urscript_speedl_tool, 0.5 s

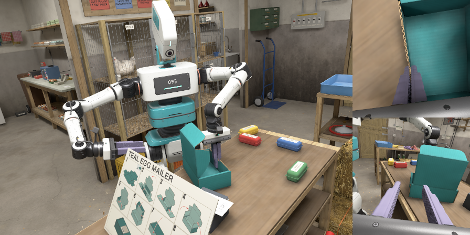R -206 494 1022, 94 18 28, 28 0 -96, 50. L 126 620 1025, 1 100 -7, -96 -1 -28, 3. Base. Camera 671, -4 34 94, 99 10 0

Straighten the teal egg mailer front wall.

speedl(in_tool([0.000, 0.000, 0.000, 0.00, 0.00, 0.00]), a=5) # right
rq_move(155) # right
speedl(in_tool([-0.019, 0.086, 0.004, 0.10, 0.01, -1.26]), a=5) # left
rq_move(255) # left
set_base([0.000, 0.000, 0.000])
